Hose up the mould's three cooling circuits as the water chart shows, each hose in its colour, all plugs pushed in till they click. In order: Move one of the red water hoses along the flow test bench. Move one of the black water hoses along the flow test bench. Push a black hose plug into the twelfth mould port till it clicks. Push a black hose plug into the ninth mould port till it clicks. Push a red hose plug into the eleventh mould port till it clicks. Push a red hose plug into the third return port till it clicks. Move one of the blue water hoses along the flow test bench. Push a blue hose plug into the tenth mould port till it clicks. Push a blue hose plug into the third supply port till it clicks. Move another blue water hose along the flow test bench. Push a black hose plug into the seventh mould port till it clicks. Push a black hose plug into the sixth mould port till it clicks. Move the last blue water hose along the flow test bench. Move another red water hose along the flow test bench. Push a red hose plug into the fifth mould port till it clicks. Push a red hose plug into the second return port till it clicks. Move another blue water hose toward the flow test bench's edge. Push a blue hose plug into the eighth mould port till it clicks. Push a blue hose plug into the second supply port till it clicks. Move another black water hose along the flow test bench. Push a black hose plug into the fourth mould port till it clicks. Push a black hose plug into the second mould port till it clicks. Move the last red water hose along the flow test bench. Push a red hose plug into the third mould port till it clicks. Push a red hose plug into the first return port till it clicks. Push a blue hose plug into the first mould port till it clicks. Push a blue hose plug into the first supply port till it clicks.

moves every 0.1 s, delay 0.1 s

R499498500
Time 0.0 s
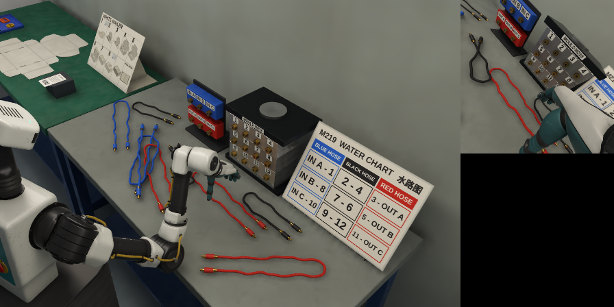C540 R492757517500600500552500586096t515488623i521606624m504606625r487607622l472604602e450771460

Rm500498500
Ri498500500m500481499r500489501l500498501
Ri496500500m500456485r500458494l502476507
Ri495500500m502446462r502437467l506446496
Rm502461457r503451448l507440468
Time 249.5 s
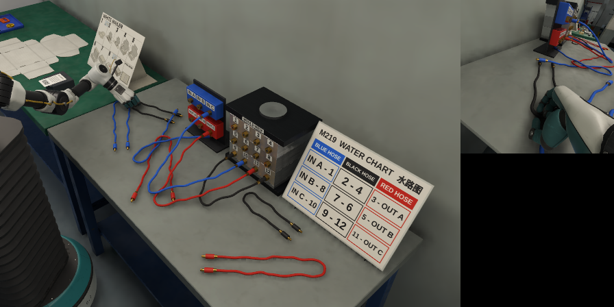C540 R390790694529590533576499435003t517534607i518560608m506543574r490540566l478539560e325741621

Rt500501500i500495500
Rt500501500i500495500
Rt500502500i501495500
Rt500503500i501494499
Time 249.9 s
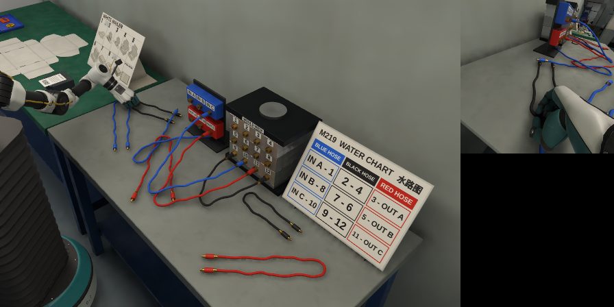C540 R390790694529590533576500435000t517536607i518556609m506543574r490540566l478539560e325741621

R499499499t500503500i501494499
R499494499t500503499i500499499
R499487499t500502499i500499499
R499478499t501507496i502492495m500500499r500500499l501500498
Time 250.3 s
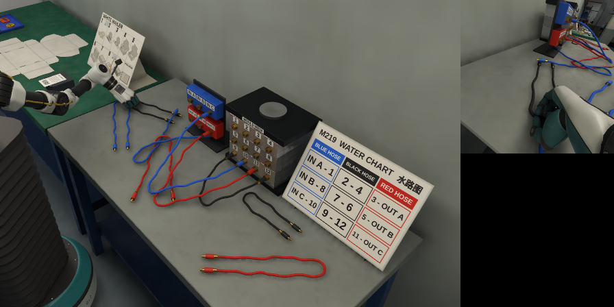C540 R390788694528590533576500435000t517537607i519555609m506543574r490541566l478539560e325741621

R499473499t502514491i503485490m500500497r500500497l501500497
R498472499t503519487i504481486
R499474500m500500497r500500497l501500497
R499482500m500500497r500500497
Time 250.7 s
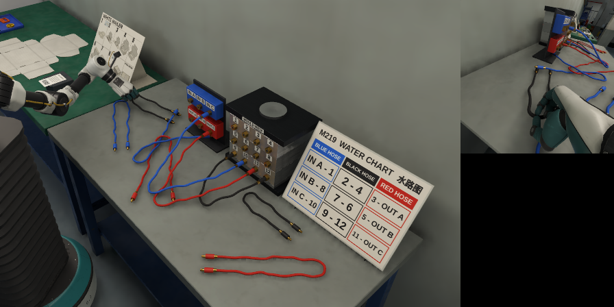C540 R390778694528590533576500435000t517537607i519554609m506543571r490540563l479539557e325741621

R499489499m500500497r500500497l500500498
R499494499m500500497r500500497l500500498
Rm500500497l500500498
Rm500500497r500501497l500501498
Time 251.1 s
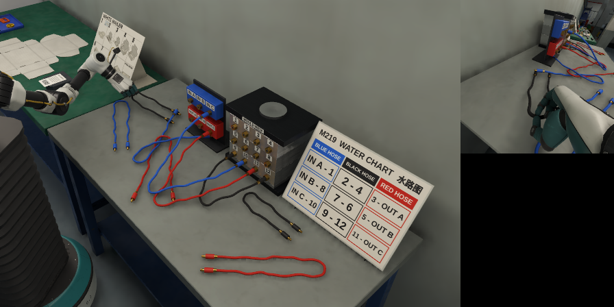C540 R390775694528590533576500435000t517537607i519554609m506544567r490540560l479539554e325741621

Rm500500497l500501498
Rm500500497r500501498l500501498
Rm500501498r500501498
Rl500501499
R498495498m500501499r499501499
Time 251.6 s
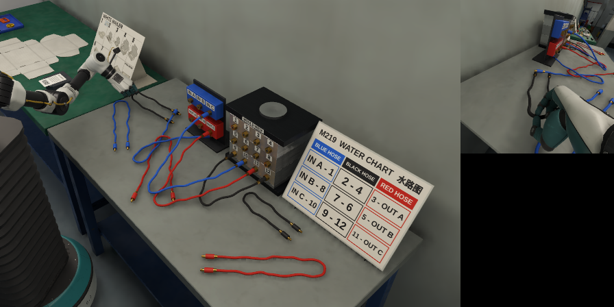C540 R390775694528590533576500435000t517537607i519554609m507544563r490542557l478541551e325741621

R497487495499500498500r499502499
R496477491497500496500
R496468489496500495500
R497461489495500494500
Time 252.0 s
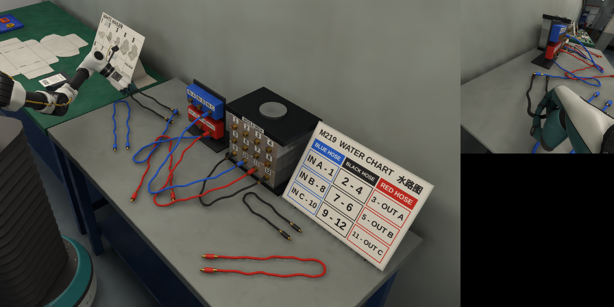C540 R389769692532590531576495435000t517537607i519554609m507545563r490543556l478542551e324742620

R499455490495500494500
R501452491495500494500
R503451491495500494500
R505451491495500494500
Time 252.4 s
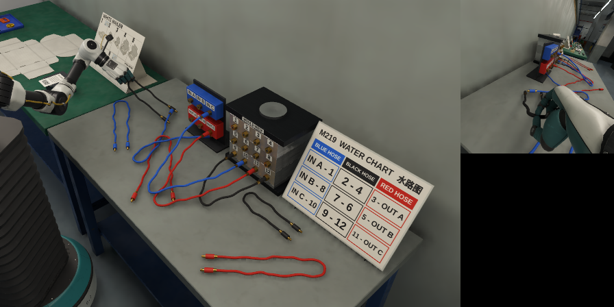C540 R390751687539589524575484436000t517537607i519554609m507545563r490543556l478542551e324740622

R505449492496500495500
R505451493496500496500
R505450492497500496500
R505450492497500495500
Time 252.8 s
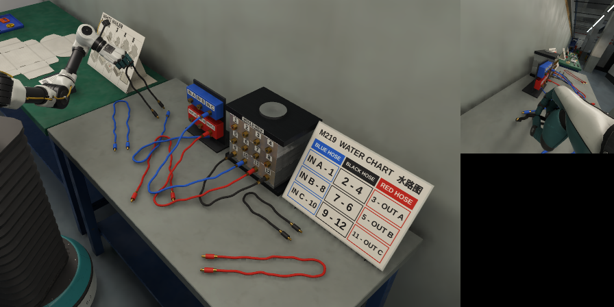C540 R393731684545587519574476438000t517537607i519554609m507545563r490543556l478542551e327733626

R505452492497500496500
R505455493498500497500
R504460493498501497500
R502468494
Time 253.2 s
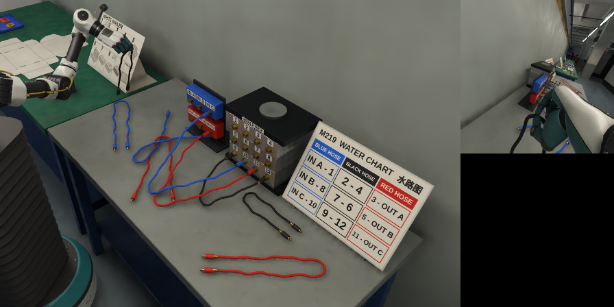C540 R395712681549586516573470439000t517537607i519554609m507545563r490543556l478542551e329725630

R500483497499500499500
hold
hold
R499498499
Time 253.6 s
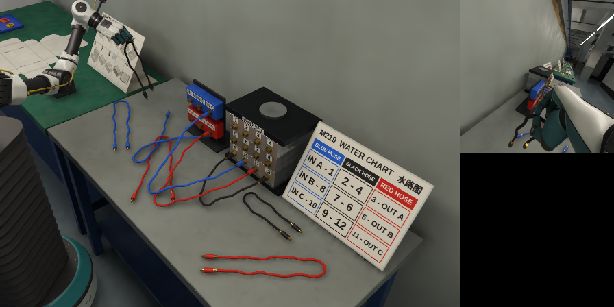C540 R396706680550585514572468439000t517537607i519554609m507545563r490543556l478542551e330723631

hold
hold
hold
hold
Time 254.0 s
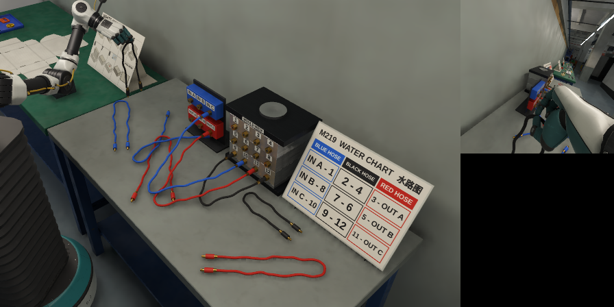C540 R396706680550585515572468439000t517537607i519554609m507545563r490543556l478542551e330723631

hold
hold
hold
hold
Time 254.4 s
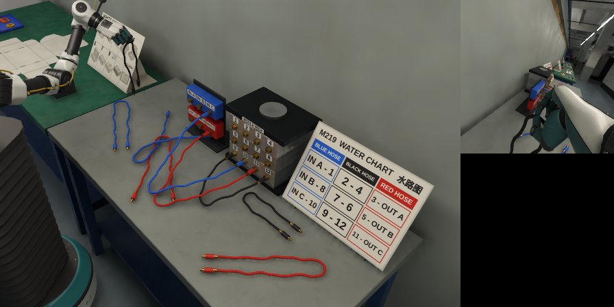C540 R396706680550585515572468439000t517537607i519554609m507545563r490543556l478542551e330723631

hold
hold
hold
hold
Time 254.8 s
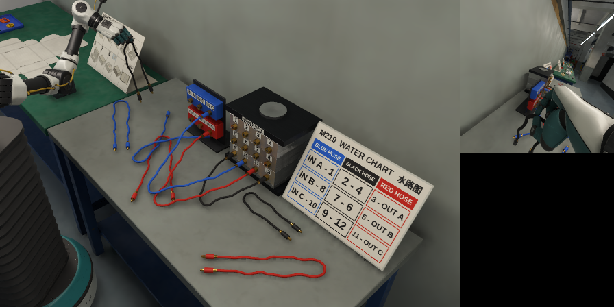C540 R396706680550585515572468439000t517537607i519554609m507545563r490543556l478542551e330723631

hold
hold
hold
hold
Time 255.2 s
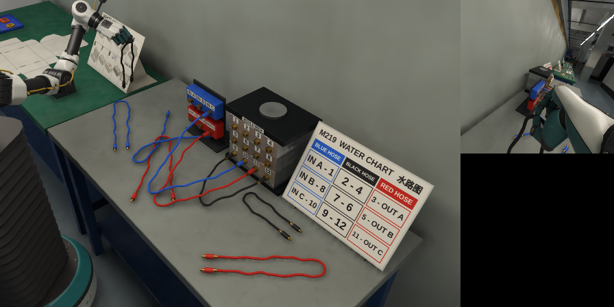C540 R396706680550585515572468439000t517537607i519554609m507545563r490543556l478542551e330723631

hold
hold
hold
hold
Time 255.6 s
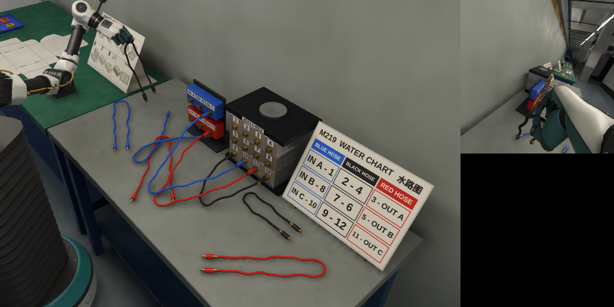C540 R396706680550585515572468439000t517537607i519554609m507545563r490543556l478542551e330723631

hold
hold
hold
hold
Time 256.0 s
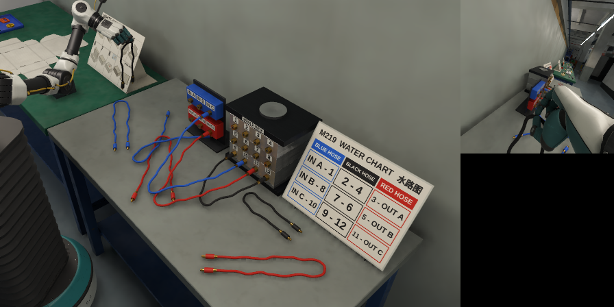C540 R396706680550585515572468439000t517537607i519554609m507545563r490543556l478542551e330723631

hold
hold
hold
hold
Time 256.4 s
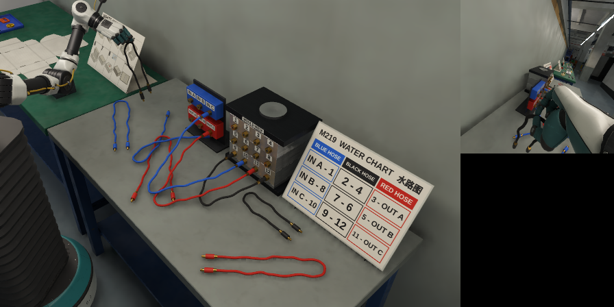C540 R396706680550585515572468439000t517537607i519554609m507545563r490543556l478542551e330723631

hold
hold
hold
hold
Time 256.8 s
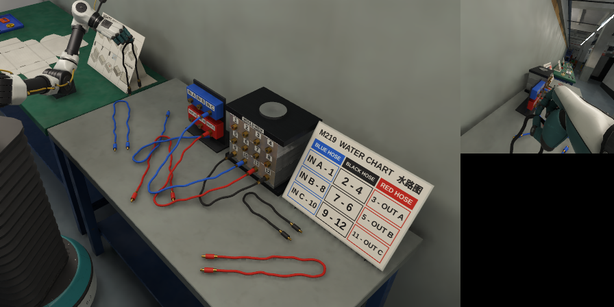C540 R396706680550585515572468439000t517537607i519554609m507545563r490543556l478542551e330723631

hold
hold
hold
hold
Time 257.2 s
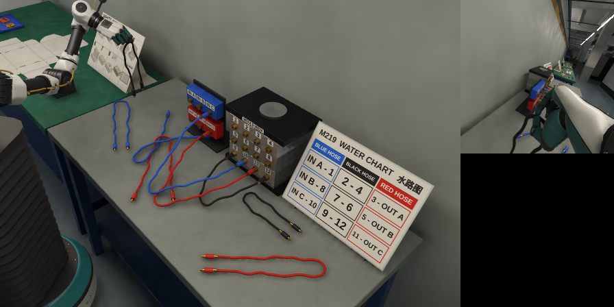C540 R396706680550585515572468439000t517537607i519554609m507545563r490543556l478542551e330723631

hold
hold
hold
hold
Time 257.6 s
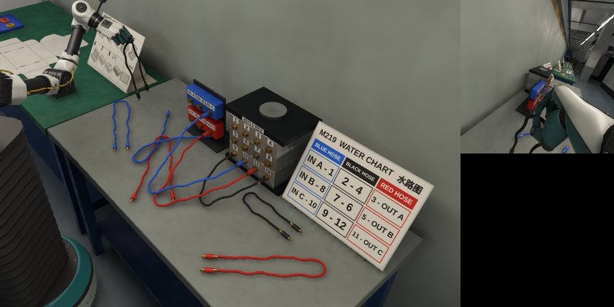C540 R396706680550585515572468439000t517537607i519554609m507545563r490543556l478542551e330723631

hold
hold
hold
hold
